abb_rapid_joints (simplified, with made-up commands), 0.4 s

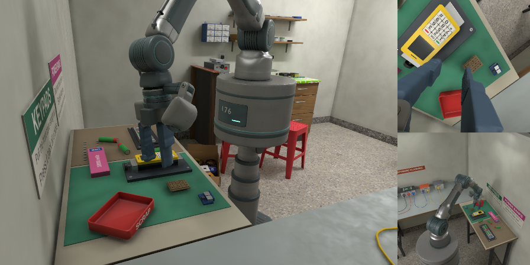R joints -12 55 83 13 42 -6, 650 169 68, -2 14 -99, -15 98 15, 46. Torso joints 263. Base. Camera 1015 619 351, -69 -64 -34, -69 72 3
MoveAbsJ [-12.1,55.0,82.9,12.6,42.2,-5.8], v10, fine, tool0;
g_MoveTo 46.5;
Set_torso [262.7];
Set_base [0.0,0.0,0.0];

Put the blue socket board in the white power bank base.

MoveAbsJ [-20.8,53.8,86.2,17.1,33.4,26.6], v300, fine, tool0;
Set_base [0.1,0.0,0.0];
